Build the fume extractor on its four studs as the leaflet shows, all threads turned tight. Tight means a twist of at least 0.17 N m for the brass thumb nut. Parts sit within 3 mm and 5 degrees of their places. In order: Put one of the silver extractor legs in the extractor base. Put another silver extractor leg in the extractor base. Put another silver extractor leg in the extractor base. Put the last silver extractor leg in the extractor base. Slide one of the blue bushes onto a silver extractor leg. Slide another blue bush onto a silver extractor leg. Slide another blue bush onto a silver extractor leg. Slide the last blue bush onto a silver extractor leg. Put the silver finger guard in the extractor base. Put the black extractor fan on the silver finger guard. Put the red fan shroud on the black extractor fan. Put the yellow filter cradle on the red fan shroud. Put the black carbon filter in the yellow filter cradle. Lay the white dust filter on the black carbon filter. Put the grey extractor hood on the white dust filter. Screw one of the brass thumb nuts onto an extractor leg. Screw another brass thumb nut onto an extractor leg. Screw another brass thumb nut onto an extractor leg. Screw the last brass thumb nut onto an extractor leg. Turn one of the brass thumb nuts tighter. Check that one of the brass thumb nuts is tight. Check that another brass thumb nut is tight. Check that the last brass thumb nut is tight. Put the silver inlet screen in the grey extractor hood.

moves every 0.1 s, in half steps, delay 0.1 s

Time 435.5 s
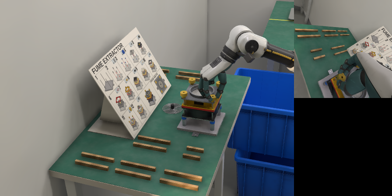C530 R547683564500600499400500493014t511530623i523557625m505562626r490540559l479540553e644663554

Rt508525491m500481491l500501498
hold
Rt510525491i498489495r499501499l500501499
R502496502502506500500
R502496502502528500500
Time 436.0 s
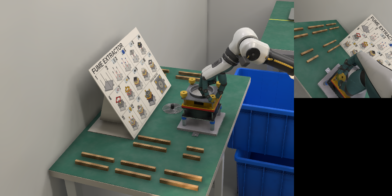C530 R547683564500600500400500504014t511530623i524557625m505562626r490541556l478542551e644664551

R502496502500550500500t510525491r500502499
R500496502500564500500
R500496502502566498500
R503496504502566498500t515525491m499480490
R503496504502568500500
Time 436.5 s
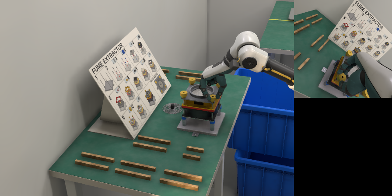C530 R546683564500600499412500547012t505531622i524555624m506562626r490543556l478542551e638668535

R505496505502570500500t521525491i498492497
R507496507504570497500t513525490i498495498
R509494506502568498500t501519492i499494498m505476488
R511496502502564498500t494514494i498490496m505483493
R512496498502542498500t493508497i498490496m504484493
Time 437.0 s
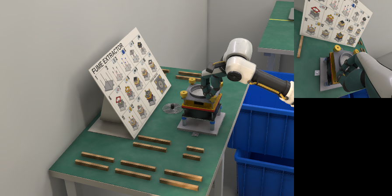C530 R545684565499600499452500588000t526547618i523552623m503558625r490543555l478542551e628667522

Rt492511496i497489496m501482492
R511496496i497488495
Rt492512495m497480491
hold
R511492494t492509496i497490495m496483492r500500501
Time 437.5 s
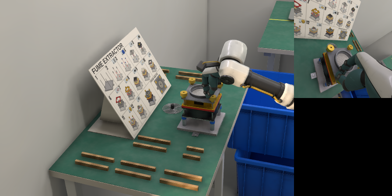C530 R546683566499600500463500593000t527546619i524553625m508559627r490543555l478542551e626667521

R511484494t491497501i499500499m500495496r500500503l501498503
R511476494t491481505i499513501m500508498r500499506l501498506
R509472494t490476506i500516501m498512499r500498506l501498507
R509476494t488473505i500515500m499513499l500499505
Rt493488501i500508500m500508500r500500502l500499503
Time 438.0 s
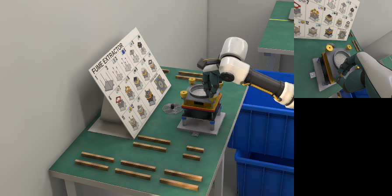C530 R547680565500600500463500593023t519529624i524566626m506567626r490541562l479540557e625666521

Rt496497500m500502500r500500502
Rm500499500r500500502
Rt500501500r500500502
Rr500500502
Rr500499501
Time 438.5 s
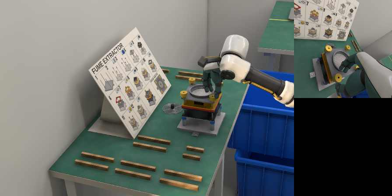C530 R547679565500600500463500593034t515522624i524571626m506571625r490541565l479539559e625666521

Rr500499501
R502494498
hold
R502496498
hold
